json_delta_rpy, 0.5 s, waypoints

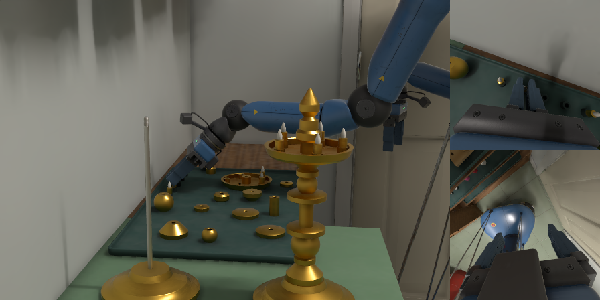R 272 -215 843, 0 0 -100, 0 -100 0, 94. L 664 356 820, 59 39 -70, 55 -83 0, 11. Base. Camera -180 1589 1230, 48 -85 -22, -87 -49 0

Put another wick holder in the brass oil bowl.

{"right": {"position": {"x": 0.2, "y": 0.0, "z": 0.2}}, "left": {"position": {"x": -11.9, "y": -17.2, "z": 33.2}, "grip": 0.00}, "base": {"forward": 0.1, "left": 0.0, "turn_left": 0.0}}
